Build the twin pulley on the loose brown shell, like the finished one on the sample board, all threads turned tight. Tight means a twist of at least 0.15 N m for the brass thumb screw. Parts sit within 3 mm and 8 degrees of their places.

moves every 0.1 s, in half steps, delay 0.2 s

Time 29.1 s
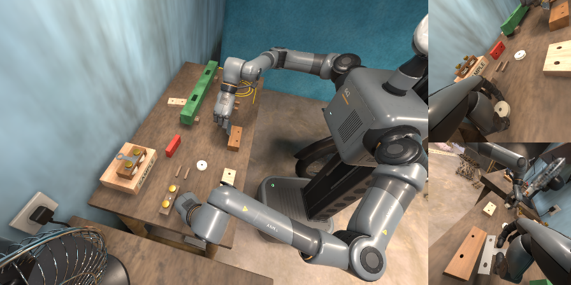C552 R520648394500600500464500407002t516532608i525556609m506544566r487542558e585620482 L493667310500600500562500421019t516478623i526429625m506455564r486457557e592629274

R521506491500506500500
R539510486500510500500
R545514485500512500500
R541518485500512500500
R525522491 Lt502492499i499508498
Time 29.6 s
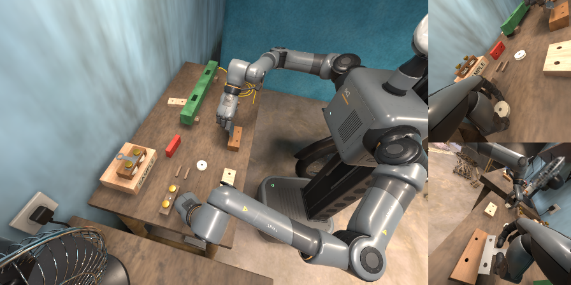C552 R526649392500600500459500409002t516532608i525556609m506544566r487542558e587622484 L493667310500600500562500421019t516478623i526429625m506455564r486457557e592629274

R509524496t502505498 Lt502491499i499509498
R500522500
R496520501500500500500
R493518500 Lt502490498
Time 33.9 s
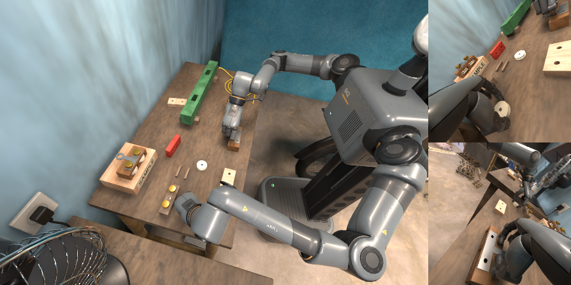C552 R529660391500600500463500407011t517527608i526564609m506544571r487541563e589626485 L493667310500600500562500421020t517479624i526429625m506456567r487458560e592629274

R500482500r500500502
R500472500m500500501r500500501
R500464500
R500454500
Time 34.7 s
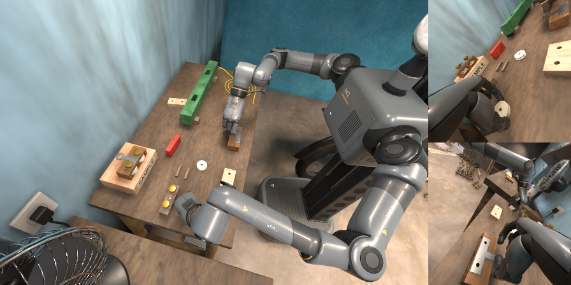C552 R529648391500600500463500407011t517527608i526565609m506544575r487540566e587621484 L493667310500600500562500421020t517479624i526429625m506456567r487458560e592629274

hold
Rt500500501i500502502m500500501 Lt500495499i500504500m500500501
Rt500493508i501510510m500501512
Rt500482515i502525516m500510532
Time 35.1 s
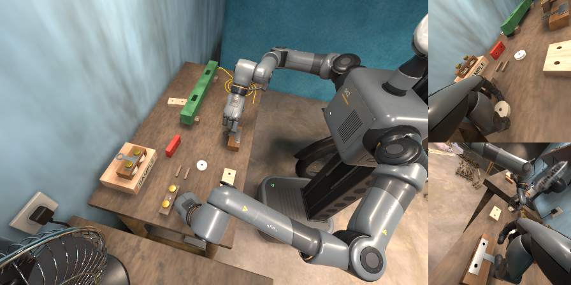C552 R529648391500600500463500407011t517527608i526565610m506544575r487540566e587621484 L493667310500600500562500421020t517479624i526429625m506456567r487458560e592629274

Rt500470514i503533512m500538546
Rt500469507i502527504m500560537
Rt500478500m500546519
Ri501507498m500528501
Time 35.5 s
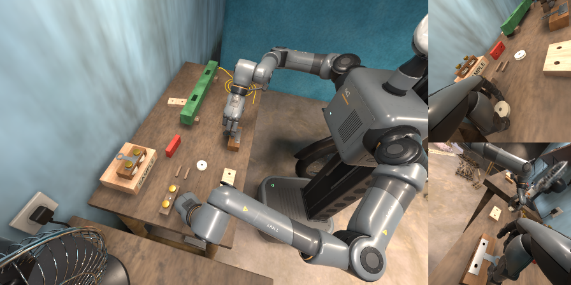C552 R529648391500600500463500407083t517495624i529601625m506588625r487540566e587621484 L493667310500600500562500421019t517478623i526429625m506456568r487458560e592629274

Rt500495499m500512499
hold
hold
hold
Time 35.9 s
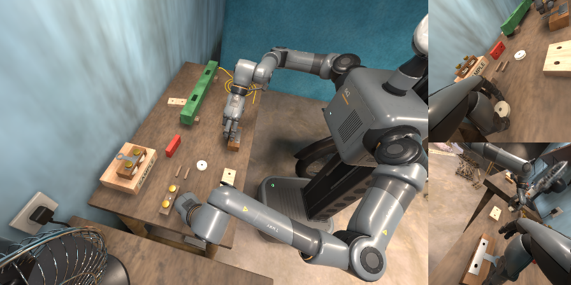C552 R529648391500600500463500407096t516487622i529606623m506606625r487540566e587621484 L493667310500600500562500421019t517478623i526429625m506456568r487458560e592629274

R501476502500502500500t500505502i499490502m500494500 L500476500
R502454506500506500500t500510502i498484502m500488500 L502450503
R503460519500518500500t500515501i499485501 L508426519500504500500
R508478533500530500500t500511501i500496500m500489500 L515422541500510500500
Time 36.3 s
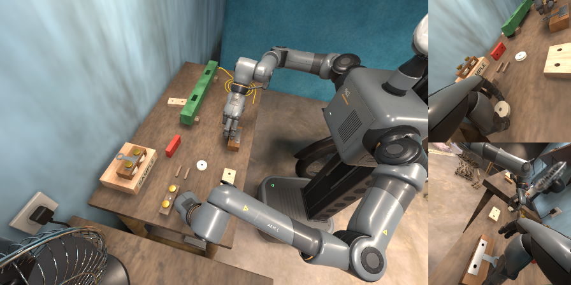C552 R529643392500600500461500408092t517491623i528597625m506601625r487540566e587619485 L493662310500600500562500421019t517478623i526428625m506456568r487458560e592627274

R509492542500534500500t500507500i500497500m500496500 L525444567500516500500
R509498542500536500500i500499500m500495500 L533474589500520500500
R508502541500536500500t500501498 L535492597500522500500
R508500541500536500500t500497500i500498500m500495500 L536498598500522500500
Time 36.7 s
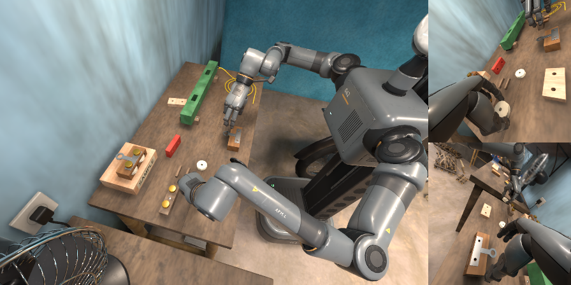C552 R531640400500600500440500420071t517503624i527590625m506592625r487540566e593617491 L498650323500600500553500415019t517478623i526428625m506456568r487458560e590624275

R508500541500536500500t500500499i500499500m500499500 L536500598500522500500
R509500542500536500500t500502500 L536500598500522500500
R509500542500536500500t500507500i500498500m500499500r500500498e530484523 L536498598502522499500e476504525
R508500541502536499500t500501500i500501500m500500499r500500501 L536498598502522499500
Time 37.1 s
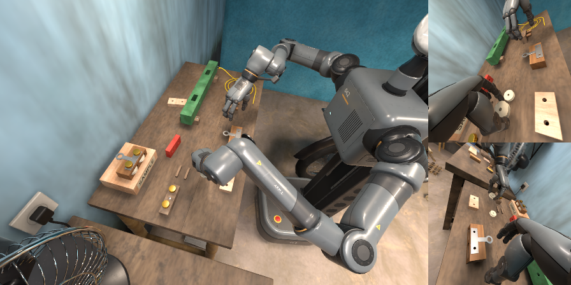C552 R533640409500600499421499439069t517503624i527588625m506589625r487540566e600616497 L506650345500600499538500408019t517478623i526428625m506456568r487458560e586627279

R508500541502536499500i500501500r500500501 L536500598500522500500
R508500541500536500500m500501500 L536500598500522500500
R508500541500536500500 L536498598500522500500
R508500541503536501500 L536498598500522500500
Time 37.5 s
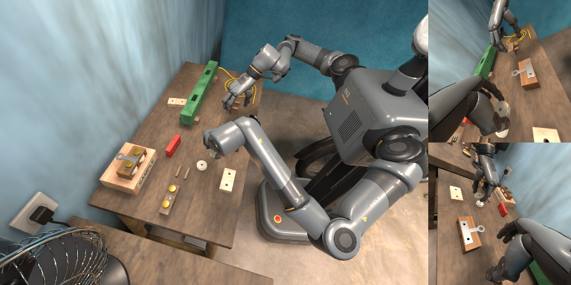C552 R534640418500600499407500463068t517505624i527589625m506589624r487540567e606613501 L514649366500600500522500403019t517478623i526428625m506456568r487458560e580628287

R508500541503536501500 L535498597502522499500
R508500538500534500500 L534500595502522499500
R506500534500530500500 L531500583500518500500
R506500527500524500500 L525498567500516500500
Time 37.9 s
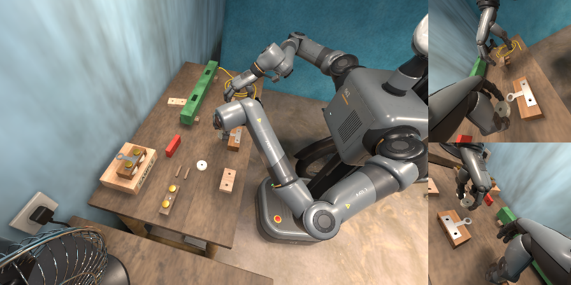C552 R536640427500600500400499492068t517504624i527589625m506589625r487540567e611611504 L522649390500600500504500400019t517478623i526428625m506456568r487458560e573629298

R505500518502516499500 L517498547500510500500
R502500511502510499500 L512500528500506500500
L505500511
L502500503503502501500
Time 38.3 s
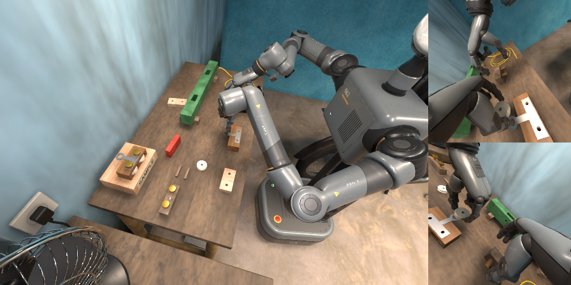C552 R537640431500600500400500503068t517504624i527589625m506589625r487540567e612610505 L525649398500600499497499400019t517478623i526428625m506456568r487458560e570629306

hold
hold
L499498498
hold
hold
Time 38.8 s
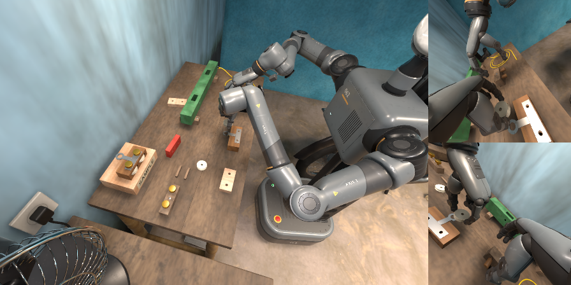C552 R537640431500600500400500503068t517504624i527589625m506589625r487540567e612610505 L525649399500600500496500400019t517478623i526428625m506456568r487458560e570629306

L500500500
L503502501
L515508497
L531514492
L543518488
L546522489
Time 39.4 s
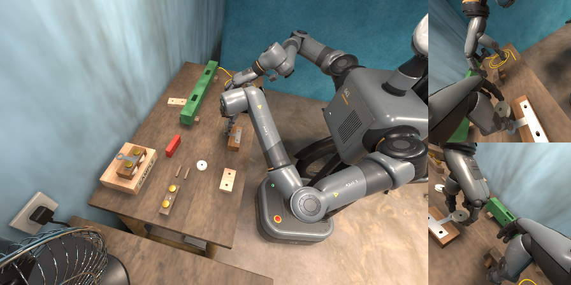C552 R537640431500600500400500503068t517504624i527589625m506589625r487540567e612610505 L530651398500600500496500400019t517478623i526428625m506456568r487458560e571631304

L535524491i499505499
L521524496t501496500
L511514498
hold
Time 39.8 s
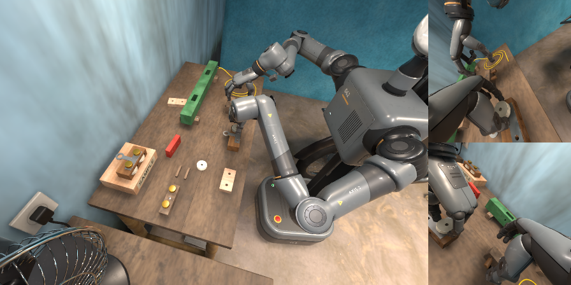C552 R537640431500600500400500503068t517504624i527589625m506589625r487540567e612610505 L536655396500600500497500400019t517478623i526429625m506456568r487458560e575634299

L500500500
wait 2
L500502500
L500506500
L500508500
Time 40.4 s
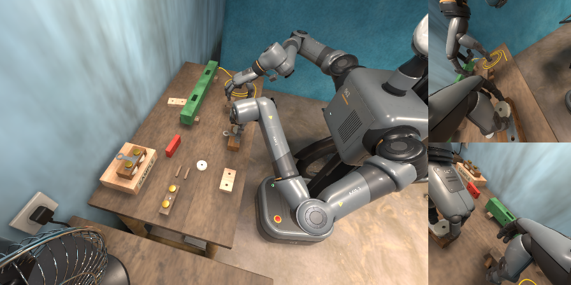C552 R537640431500600500400500503068t517504624i527589625m506589625r487540567e612610505 L537656396500600500496500400020t517479624i526429625m506456568r487458560e576635299

L500508500
L500500500t501495499
Li499505499
Lm500500499
hold
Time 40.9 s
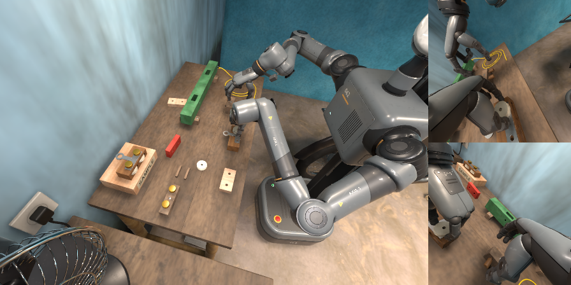C552 R537640431500600500400500503068t517504624i527589625m506589625r487540567e612610505 L537657396500600500496500400019t517479624i526429625m506456568r487458560e576635299

Lr500500499
hold
L502498499t501496499i500504499
L506490498498500501500r500500501
L512484497499500503500m500500501
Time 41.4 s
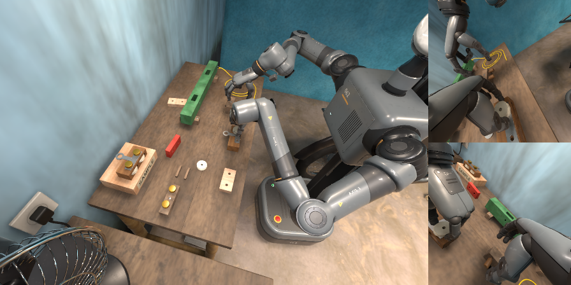C552 R537640431500600500400500503068t517504624i527589625m506589625r487540567e612610505 L537657396500600500496500400020t517479623i526429625m506456567r487458559e576635299

L533488492502500506500
L552498487502500511500
L553506486502500513500
L543516488502500513500t501495499i500505499
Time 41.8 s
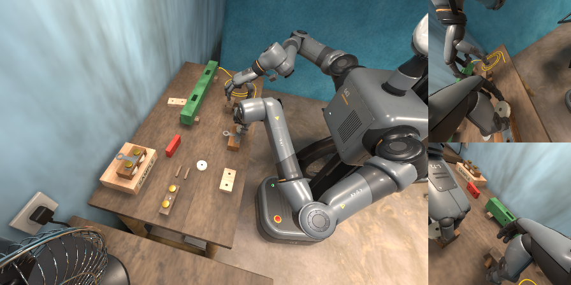C552 R537640431500600500400500503068t517504624i527589625m506589625r487540567e612610505 L543655395495600501496501400020t517479623i526429625m506456568r487458560e578636295

L523528495502500511500t501493499i500506499m500500499r500500499
L506538498501500509500t501495500m500499498
L496532501502500506500t501496500i500504499
L491522501501500504500m500499500
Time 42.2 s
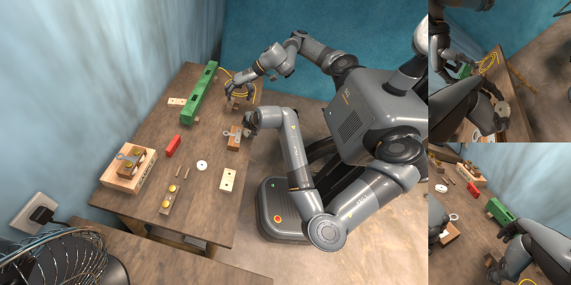C552 R537640431500600500400500503068t517504624i527589625m506589625r487540567e612610505 L549661393486599502496502400020t517479624i526429625m506456566r487458559e584639290

L489512502m500500501r500500501
L489506502
L491502504
L492504503499500496500
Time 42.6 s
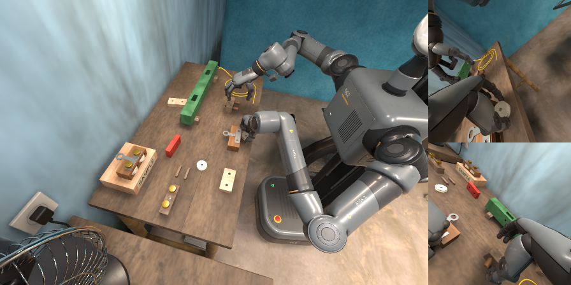C552 R537640431500600500400500503068t517504624i527589625m506589625r487540567e612610505 L546663394485599502496502400020t517479624i526429625m506455567r487458560e584640290

L494504502500500493500
L494502502499500491500
L491498501499500491500
L491496501498500489500
